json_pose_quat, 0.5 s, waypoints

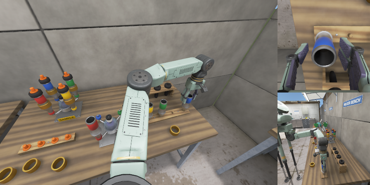R 626 -477 126, 0 0 -100, 0 100 0, 66. Base. Head -17 40. Camera 238 -24 599, 73 -22 -64, -29 -96 0
{"arm": {"position": [0.626, -0.477, 0.126], "rotation": [0.001, 0.000, 1.000, -0.001], "gripper": 0.066}, "base": [0.000, 0.000, 0.000], "head": [-0.291, 0.698]}

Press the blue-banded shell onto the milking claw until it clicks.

{"arm": {"position": [0.626, -0.477, 0.084]}}
